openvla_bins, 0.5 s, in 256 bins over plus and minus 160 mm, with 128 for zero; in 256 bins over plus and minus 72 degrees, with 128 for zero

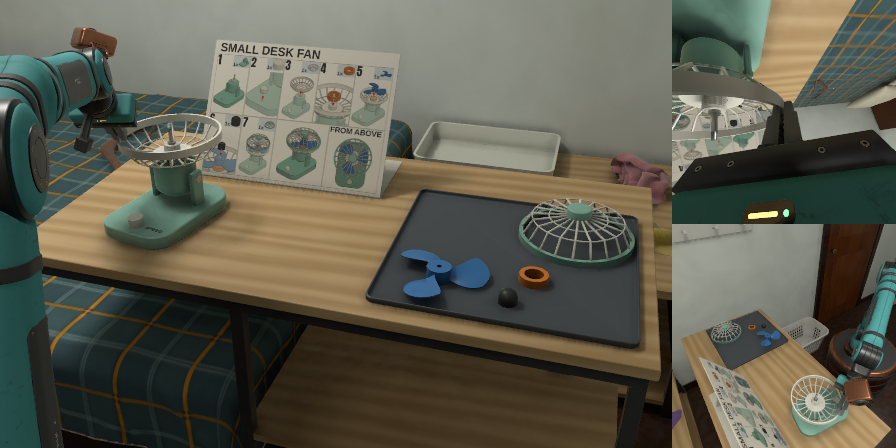R -419 -175 1474, 1 31 95, -100 1 1, 3. Base. Camera 1506, -2 -87 -49

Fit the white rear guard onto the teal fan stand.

128 128 128 128 128 128 45 128 128 128
